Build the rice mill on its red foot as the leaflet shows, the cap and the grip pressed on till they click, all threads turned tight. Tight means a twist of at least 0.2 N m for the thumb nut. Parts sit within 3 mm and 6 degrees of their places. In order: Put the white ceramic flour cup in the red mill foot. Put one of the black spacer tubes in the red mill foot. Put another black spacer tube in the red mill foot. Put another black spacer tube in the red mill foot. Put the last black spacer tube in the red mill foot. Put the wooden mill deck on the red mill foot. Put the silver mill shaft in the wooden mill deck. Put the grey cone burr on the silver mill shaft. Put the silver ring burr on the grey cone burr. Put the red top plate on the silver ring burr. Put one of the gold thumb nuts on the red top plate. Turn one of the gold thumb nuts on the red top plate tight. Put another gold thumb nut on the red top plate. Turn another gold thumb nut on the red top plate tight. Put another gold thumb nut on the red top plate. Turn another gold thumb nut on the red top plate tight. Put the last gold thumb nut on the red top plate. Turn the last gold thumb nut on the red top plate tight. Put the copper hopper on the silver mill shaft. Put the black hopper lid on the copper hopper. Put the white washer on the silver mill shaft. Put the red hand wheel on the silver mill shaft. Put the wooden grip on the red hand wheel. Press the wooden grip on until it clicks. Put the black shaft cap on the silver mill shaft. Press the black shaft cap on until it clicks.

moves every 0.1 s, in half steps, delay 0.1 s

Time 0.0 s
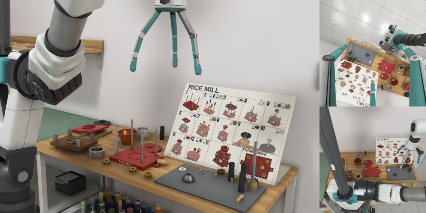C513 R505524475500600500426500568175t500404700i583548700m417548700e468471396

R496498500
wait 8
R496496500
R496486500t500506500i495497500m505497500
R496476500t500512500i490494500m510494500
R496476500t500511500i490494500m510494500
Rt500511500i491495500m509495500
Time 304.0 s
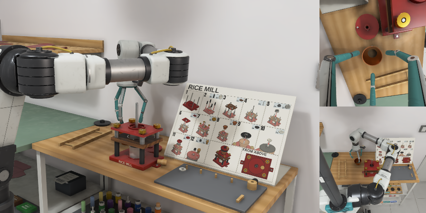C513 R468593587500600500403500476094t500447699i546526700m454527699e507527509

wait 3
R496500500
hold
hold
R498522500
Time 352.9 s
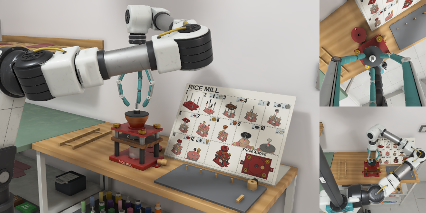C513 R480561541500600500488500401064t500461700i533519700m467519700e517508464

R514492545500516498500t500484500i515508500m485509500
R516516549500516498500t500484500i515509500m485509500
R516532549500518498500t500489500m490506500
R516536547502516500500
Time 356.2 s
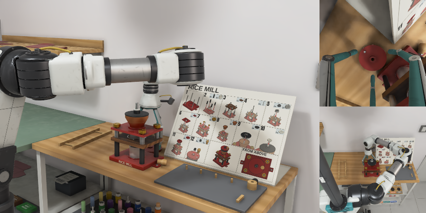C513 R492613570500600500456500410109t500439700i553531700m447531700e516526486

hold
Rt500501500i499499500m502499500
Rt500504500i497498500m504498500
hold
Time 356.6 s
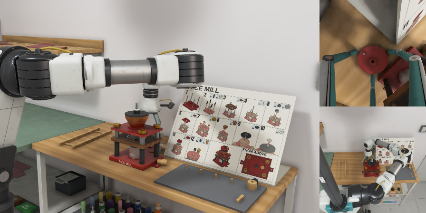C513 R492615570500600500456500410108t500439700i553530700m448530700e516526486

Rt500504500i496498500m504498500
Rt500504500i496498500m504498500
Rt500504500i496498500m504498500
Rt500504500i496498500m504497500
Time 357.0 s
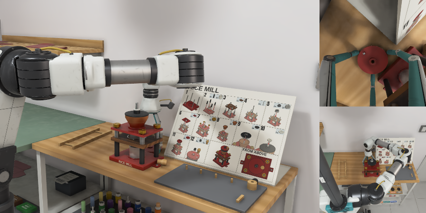C513 R492615570500600500456500410098t500445700i549528700m453528700e516526486

Rt500504500i496498500m504497500
Rt500499500i496498500m499500500
Rt500500499i499499500m501499500
Rt500508499i490494499m511494499
Rt500517498i480488497m521488497
Rt500522498i473485496m527484496
hold
Rt500520498i474485496
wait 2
R496472498
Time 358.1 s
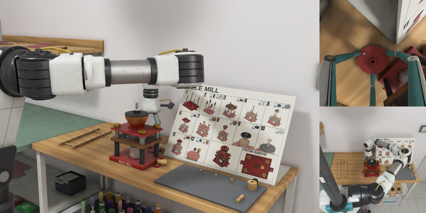C513 R492615570500600500456500410091t500449699i545526699m455526699e516526486

R496444498
R496404500
R498376500
R498358500
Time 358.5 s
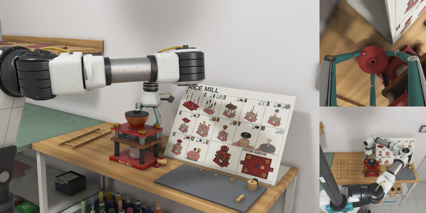C513 R492603570500600500456500410091t500449699i545526699m455526699e516522485

R496352496500502498500e496442494
R491354486500516500500e493438486
R487358475500534500500
R480366457500558500500
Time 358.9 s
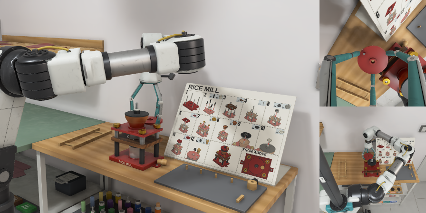C513 R491580569500600500450500414091t500449699i545526699m455526699e515512483

R477376443498576500500
R471392431498590500500
R468408427498600500500
R468434425500606500500
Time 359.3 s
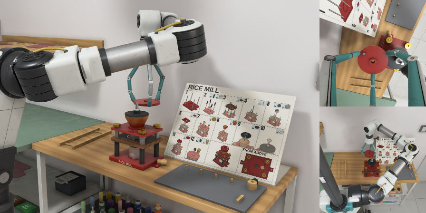C513 R487562559500600500417500445091t500449699i545526699m455526699e515506476

R468456423500608500500e503486438
R468480421498608500500e505496436
R468496425498604500500e503498438
R473506437498588502500
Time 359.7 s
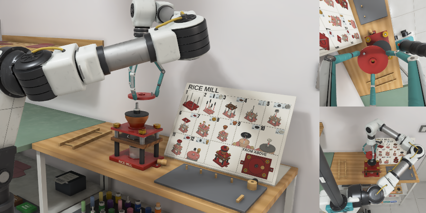C513 R483558547501600500400501501091t500449699i545526699m455526699e515503467

R480506453500568502500
R487502471500542500500
hold
hold
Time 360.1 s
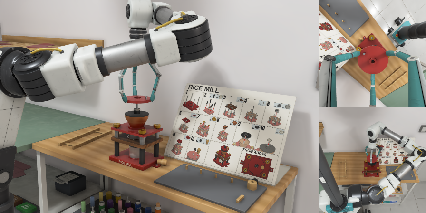C513 R481559541500600500405500531091t500449699i545526699m455526699e516504461

R496498500498502500500
hold
hold
Rm527485496
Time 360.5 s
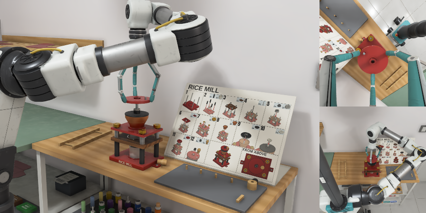C513 R481559541500600499405500532091t500449699i545526699m455526699e516504462

R496496498
R496498498500498500500
R496502498
R496506498
R496510498
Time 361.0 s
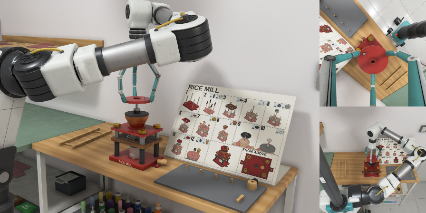C513 R480559540500600499405500531091t500449699i545526699m455527699e516504462

R496510500
R496510500
R496510500
R498510500
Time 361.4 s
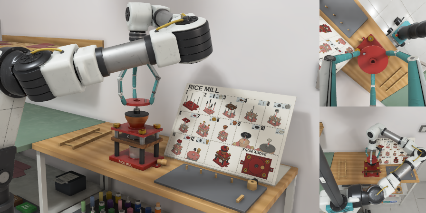C513 R480562540500600499405500531091t500449699i545526699m455527699e516505462

R498510500
R496510500
R496510500
R496510498
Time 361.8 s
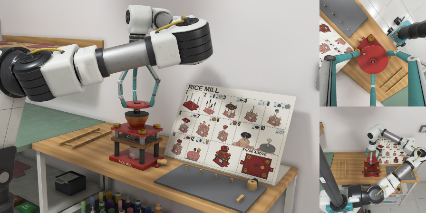C513 R480564541500600499405500531091t500449699i545526699m455527699e516506462

R496510498i473486496m526484496
R496510498
R496508500
hold
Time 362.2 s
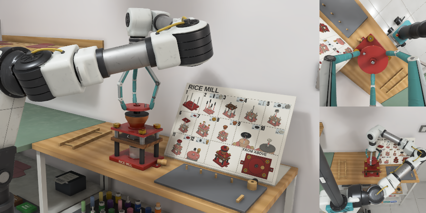C513 R480566540500600499405500531091t500449699i545527699m455526699e516507461

hold
R498496500
hold
hold
hold
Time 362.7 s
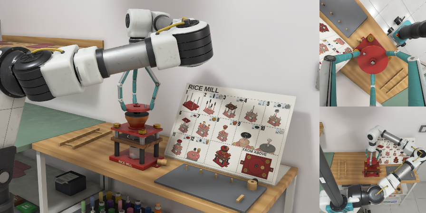C513 R480566541500600499405500531091t500449699i545527699m455526699e516507461

hold
R496498498
Rt500514499i480488498m520489498
Rt500505500i493496500m507496500
Rt500499500i501500500m499500500
Rt500499500i501501500m499500500
Rt500498500i501501500m499501500
Rt500498500i502501500m499501500
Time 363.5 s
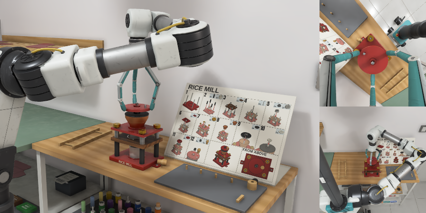C513 R480566540500600500405500531096t500446699i547528699m453528700e516507461

Rt500494500i505502500m496503500
Rm495502500
Rm497501500
hold
R498494500
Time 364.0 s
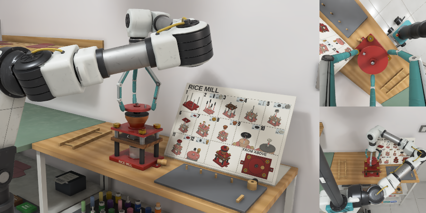C513 R480566540500600499405500531106t500441699i551530699m448530700e516507461

R500476498
R506456496498500500500t500504500i498498500m502499500
R523456489496500504500t500509500i493495500m507496500
R541468480495502510500t500513500i490494500m510494500
